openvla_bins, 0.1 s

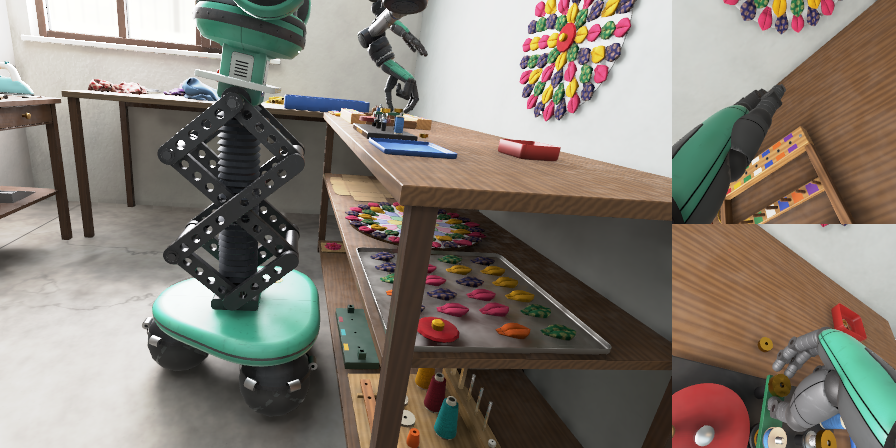R 192 -353 1216, -9 95 31, 98 14 -16, 29, tips 14 24 124, 26 68 125, 6 69 125, -10 41 62, -22 40 55. L 223 -610 1454, -9 95 31, -99 -6 -10, 29, tips 56 -104 74, 27 -143 97, 5 -153 102, -18 -145 97, -39 -121 88. Base. Camera 916, 9 -95 -31

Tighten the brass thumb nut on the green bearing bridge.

127 128 128 130 120 125 62 128 131 129 129 127 128 128 127 128 128 128 128 128 128 128 128 128 128 128 128 128 79 128 128 128 128 128 128 128 128 128 128 128 128 128 128 128 128 128 128
